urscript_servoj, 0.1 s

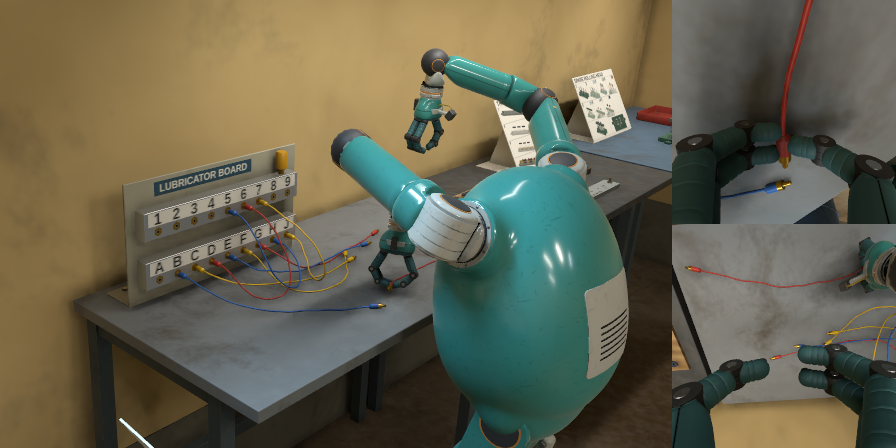R joints 105 77 -63 98 108 -106 -41, 452 -278 302, 5 0 -100, 1 100 0, 24, tips 0 -21 129, 12 20 130, -12 20 130. L joints 118 13 -109 87 115 -68 108, 354 -49 12, -10 24 -97, -92 -38 0, 4, tips 0 11 128, 12 -10 129, -12 -11 130. Torso joints 472. Base. Camera -704 1385 861, 61 -70 -36, -74 -67 5
servoj([1.8278, 1.3469, -1.1029, 1.7172, 1.8816, -1.8450, -0.7092]) # right
rq_move(206) # right
set_thumb([0.000, -0.021, 0.129]) # right
set_index([0.012, 0.020, 0.130]) # right
set_middle([-0.012, 0.020, 0.130]) # right
servoj([2.0515, 0.2237, -1.9026, 1.5242, 2.0070, -1.1951, 1.8912]) # left
rq_move(246) # left
set_thumb([0.000, 0.011, 0.128]) # left
set_index([0.012, -0.010, 0.129]) # left
set_middle([-0.012, -0.011, 0.130]) # left
set_torso([0.472])
set_base([0.000, 0.000, 0.0000])

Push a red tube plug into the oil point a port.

servoj([1.8258, 1.3447, -1.1045, 1.7166, 1.8809, -1.8437, -0.7087]) # right
servoj([2.1213, 0.3313, -1.8808, 1.6324, 2.0223, -1.2306, 1.7921]) # left
rq_move(255) # left
set_thumb([0.000, -0.003, 0.119]) # left
set_index([0.012, 0.001, 0.124]) # left
set_middle([-0.012, 0.003, 0.123]) # left
set_base([0.000, 0.000, 0.0001])
